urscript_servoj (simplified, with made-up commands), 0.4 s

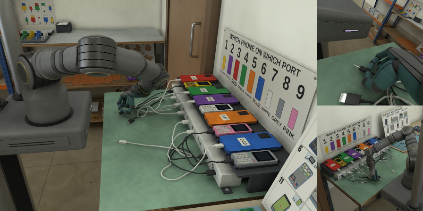R joints 50 69 68 114 147 -70 105, 297 98 13, -32 -20 -93, -52 85 0, 0, tips 15 30 90, 17 47 92, 5 37 54. Torso joints 565. Base. Camera 297 -776 502, 14 88 -46, 99 -15 1
servoj([0.8648, 1.2022, 1.1949, 1.9967, 2.5740, -1.2249, 1.8264])
rq_move(255)
set_thumb([0.015, 0.030, 0.090])
set_index([0.017, 0.047, 0.092])
set_middle([0.005, 0.037, 0.054])
set_torso([0.565])
set_base([0.000, 0.000, 0.0000])

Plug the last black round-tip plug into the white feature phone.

servoj([0.8014, 1.1945, 1.2230, 1.8896, 2.5387, -1.4787, 1.6210])
set_thumb([0.017, 0.042, 0.084])
set_index([0.019, 0.035, 0.085])
set_middle([0.005, 0.038, 0.053])
set_base([0.000, 0.000, -0.0003])
